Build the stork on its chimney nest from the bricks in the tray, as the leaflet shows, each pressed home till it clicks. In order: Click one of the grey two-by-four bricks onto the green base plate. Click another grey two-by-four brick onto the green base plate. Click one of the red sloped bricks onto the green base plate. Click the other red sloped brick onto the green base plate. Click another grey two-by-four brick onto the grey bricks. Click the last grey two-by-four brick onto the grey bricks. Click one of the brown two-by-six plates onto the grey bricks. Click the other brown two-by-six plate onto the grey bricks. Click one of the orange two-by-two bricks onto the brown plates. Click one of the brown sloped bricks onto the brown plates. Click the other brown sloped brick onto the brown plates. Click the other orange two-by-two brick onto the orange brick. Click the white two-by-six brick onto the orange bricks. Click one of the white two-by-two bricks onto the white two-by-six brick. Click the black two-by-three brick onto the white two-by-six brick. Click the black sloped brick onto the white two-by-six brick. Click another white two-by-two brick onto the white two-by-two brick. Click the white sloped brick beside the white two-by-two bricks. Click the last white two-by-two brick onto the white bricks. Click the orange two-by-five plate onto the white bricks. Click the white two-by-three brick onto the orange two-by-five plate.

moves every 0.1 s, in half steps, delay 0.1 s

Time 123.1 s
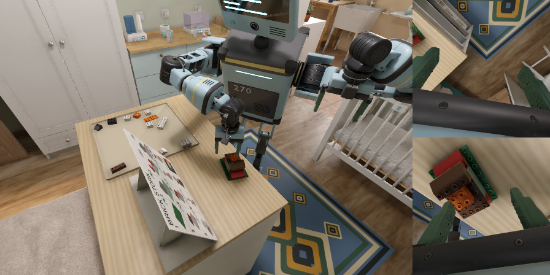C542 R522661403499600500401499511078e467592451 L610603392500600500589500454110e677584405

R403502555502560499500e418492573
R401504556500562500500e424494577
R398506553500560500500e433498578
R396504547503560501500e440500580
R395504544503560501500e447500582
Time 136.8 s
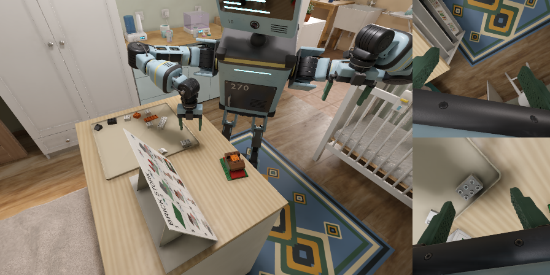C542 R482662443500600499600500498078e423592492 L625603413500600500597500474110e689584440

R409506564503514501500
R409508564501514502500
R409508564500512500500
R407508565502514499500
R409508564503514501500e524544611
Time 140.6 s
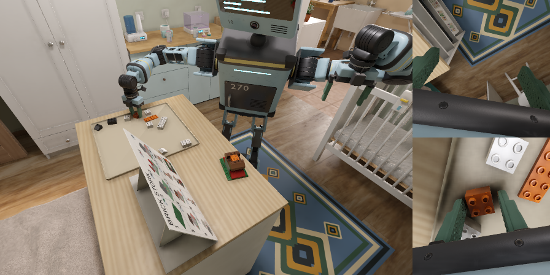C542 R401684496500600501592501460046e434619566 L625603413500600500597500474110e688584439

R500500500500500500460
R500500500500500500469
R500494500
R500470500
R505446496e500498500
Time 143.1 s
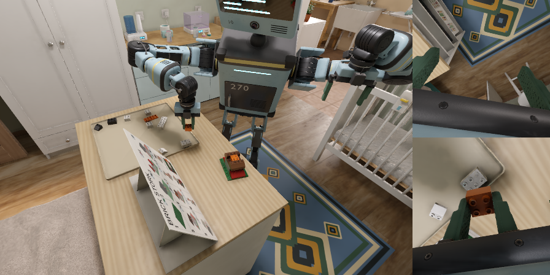C542 R484659438499600501600501501031e424590489 L625603413500600500597500474110e688584439

R586494438497486499500
R585494436498486501500
R587496435500488500500
R588496437499488498500e575496421
R586496438499488498500e575496431
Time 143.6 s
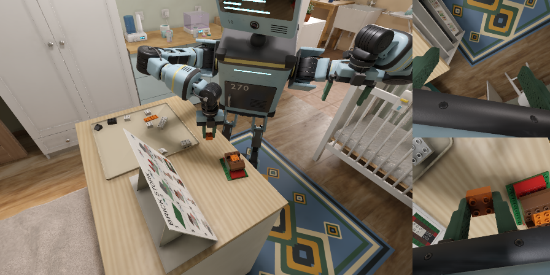C542 R508657421499600501599501513031e442587463 L625603413500600500597500474110e688584439

R583494437498488501500e581498436
R585494436497488499500e583504441
R581500442499488498500e581510448
R562510453500490500500e563512464
R542520469e548516474
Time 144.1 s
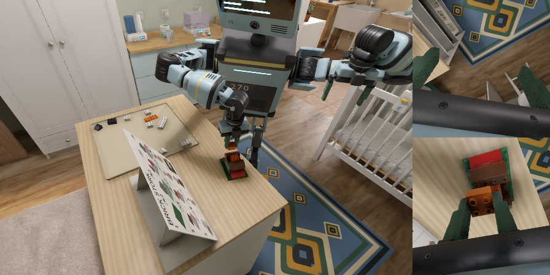C542 R531657405499600501597501524031e464587446 L625603413500600500597500474110e688584439

R520518484497498499500e521512488
R504512494
hold
R498504501
hold
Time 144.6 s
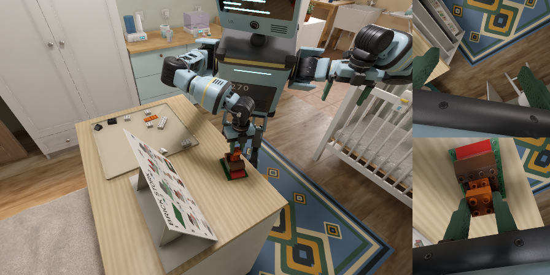C542 R535660402500600500597500526031e470590442 L625603413500600500597500474110e688584439

hold
hold
R498512501
R498522501
R499526503
R498520501
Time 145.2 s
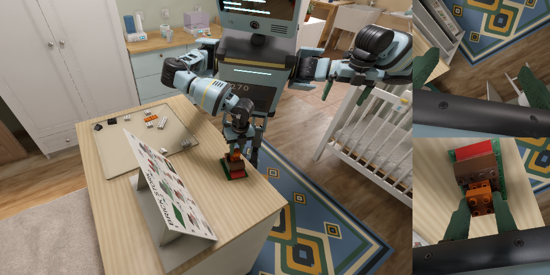C542 R535663403500600500597500526031e470591442 L625603413500600500597500474110e688584439

R500516500
R500512500
R500510500
R500508500
R500510500
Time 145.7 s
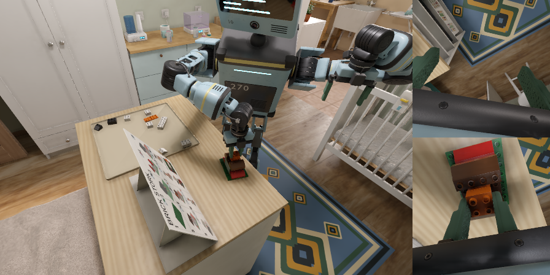C542 R534667403500600500597500526031e470593442 L625603413500600500597500474110e688584439

R500516500
R500520500
R500522500
R500520500
R500518500
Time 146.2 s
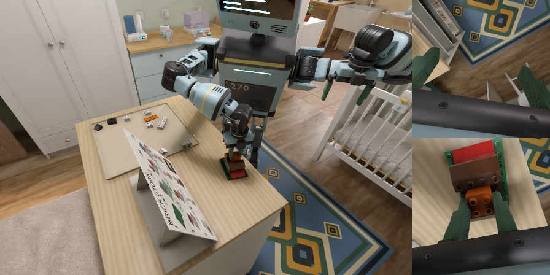C542 R534668403500600500597501526031e470594442 L625603413500600500597500474110e688584439

R500512500
R500506500
R500504500
hold
hold
R500500500
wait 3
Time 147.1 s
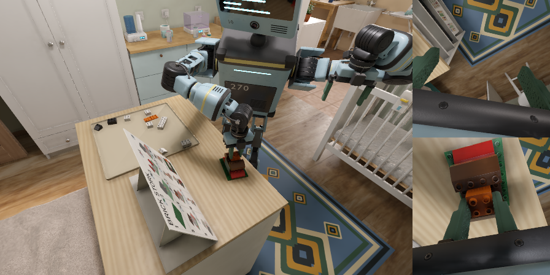C542 R534668403500600500597501526031e470594442 L625603413500600500597500474110e688584439

R500500500500500500515
hold
hold
hold
R500490500
R500464500
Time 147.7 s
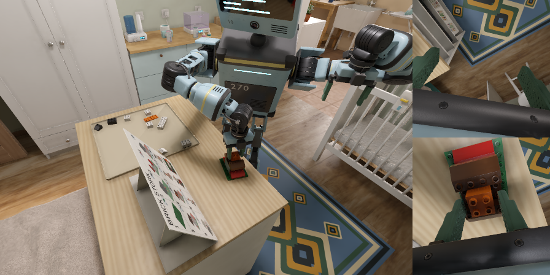C542 R534668403500600500597501526046e470594442 L625603413500600500597500474110e688584439

R488446509500502500500
R460450530501506502500
R435470548500508500500e434476540
R417490559500510500500e416480555
R411506563502510499500
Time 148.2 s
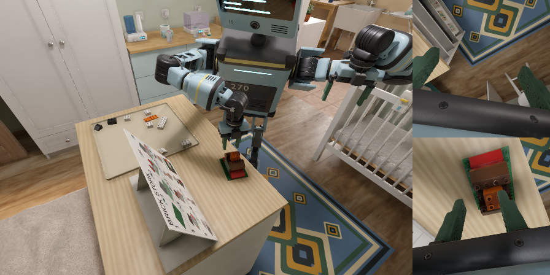C542 R527658408499600499597501522046e461588447 L626603413500600500597500474110e689584439

R409510566502510499500
R409512566503508501500
R411510565501508502500e425504579
R411510565500508500500e430502588
R411510565502510499500
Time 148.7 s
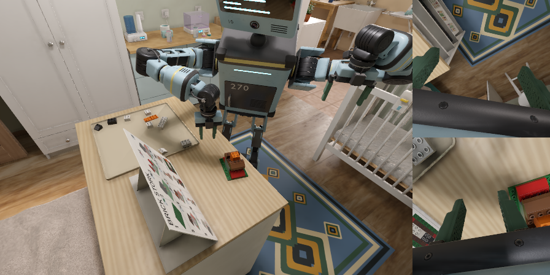C542 R502660425499600500599501514046e438589466 L625603413500600500597500474110e688584439

R411510565503510501500
R412512567501510502500
R415512568500508500500
R415512570500508500500e463526623
R417514574503510501500
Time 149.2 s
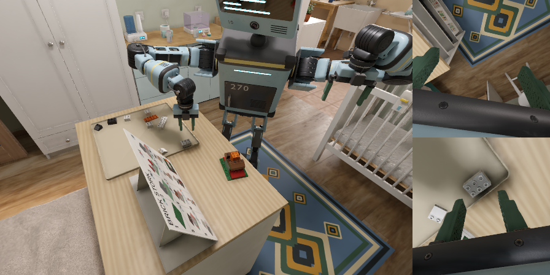C542 R478662443500600500600500505046e421594495 L625603413500600500597500474110e688584439

R419514575503510501500
R420516577501508502500
R425518579500508500500
R429518584500510500500
R433518585501510502500
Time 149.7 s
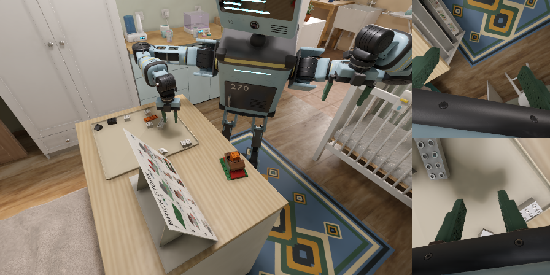C542 R455666463500600500600500497046e418605531 L625603413500600500597500474110e688584439

R441522577503508501500e540542607
R457532557503506501500e534534573
R474532533500506500500e523518545
R489518515
hold
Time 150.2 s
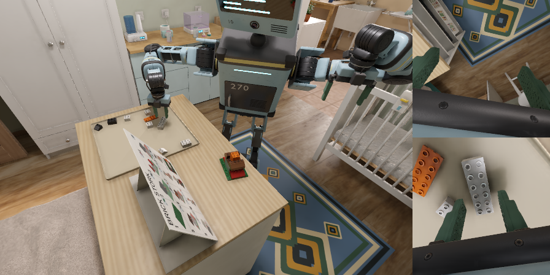C542 R442673480500600500599500490046e427614556 L625603413500600500597500474110e688584440

hold
hold
R500514496
R502528493
R500538496
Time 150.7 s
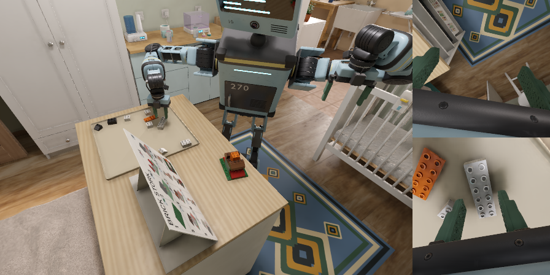C542 R442675480500600500599500489046e427614556 L625603413500600500597500474110e689584439

R499540498
R500532500
R501520502
R500508500
hold
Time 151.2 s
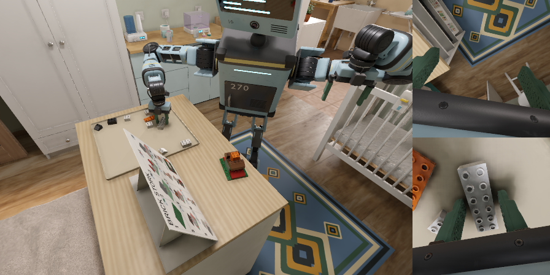C542 R442683480500600500599500489046e425613554 L625603413500600500597500474110e688584439

hold
R500500500501500502460
R500500500501500502460
R500500500500500500460
R500500500500500500490
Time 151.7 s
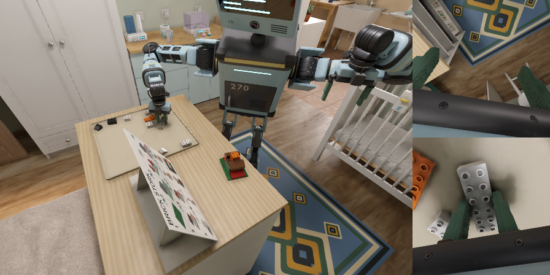C542 R442684479499600500599501489031e425613553 L625603413500600500597500474110e688584439

R500496500500500500490
R500470500500500500490e505508507
R505442496e504508509
R523430476500496500500e488496474
R542432452500492500500
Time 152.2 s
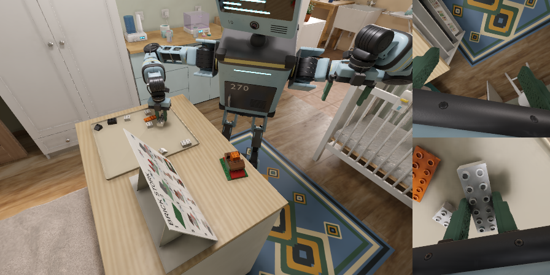C542 R443675479499600500599501489031e426614555 L625603413500600500597500474110e688584439

R558448431500490500500
R569466421502490499500
R574472419499490498500
R574472419499490498500
R574472419499490498500e499448366
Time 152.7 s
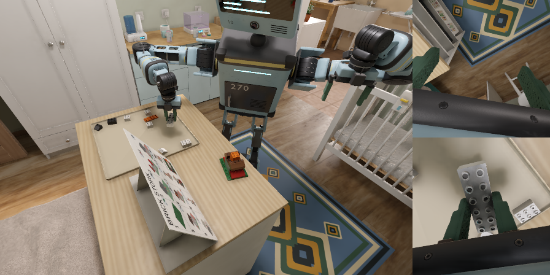C542 R460664460499600500600501499031e418604528 L625603412500600500597500474110e688584439

R575474421500490500500e513446369
R578476422498492501500e524452376
R580478423497492499500e536460380
R583480424499490498500e543468386
R584480428499490498500e552470393
